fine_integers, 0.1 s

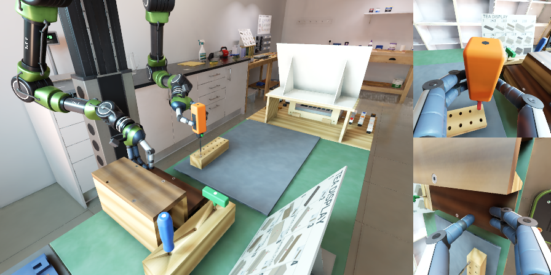R 383 -177 101, 53 -6 -85, -84 -15 -51, 26, tips 0 -22 145, 12 22 147, -12 21 147. L 444 33 214, 90 -20 -38, -23 -97 -4, 35, tips 0 25 143, 12 -27 146, -12 -26 146. Base. Camera 932 -538 534, -55 70 -46, 79 61 -1
38337,-17683,10127,-20732,18087,-6540,2593,0,-2188,14547,1152,2154,14688,-1151,2077,14666,44355,3314,21356,25131,-3356,16882,3476,0,2541,14349,1151,-2655,14626,-1152,-2635,14614,0,0,0

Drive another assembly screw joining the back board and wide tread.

38181,-17894,9395,-20794,18187,-6506,4222,0,-2209,14553,1151,2131,14680,-1151,5379,14964,44338,3313,20947,25193,-3391,16777,1946,0,-1369,12343,1152,1034,13032,-1151,1058,12920,-4,1,-1
